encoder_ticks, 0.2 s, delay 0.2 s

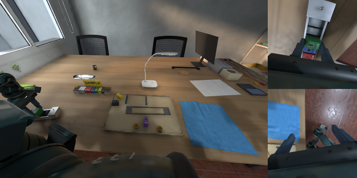R joints 133 85 -111 116 -77 107 -94, 340 -402 976, 1 1 -100, -81 -59 -1, 110. L joints 102 120 -104 88 -95 87 91, 163 675 802, 0 -1 -100, -85 -53 1, 44. Torso joints 289. Base. Head 24 40. Camera 107 34 1227, 70 31 -64, 41 -91 0
3559,3019,782,3366,1169,3269,974,110,3208,3410,866,3051,965,3037,3085,44,289,0,0,2048,2320,2504

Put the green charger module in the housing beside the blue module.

3559,3017,782,3366,1170,3269,976,110,3214,3407,831,3042,964,3008,3082,34,289,0,0,2048,2318,2504
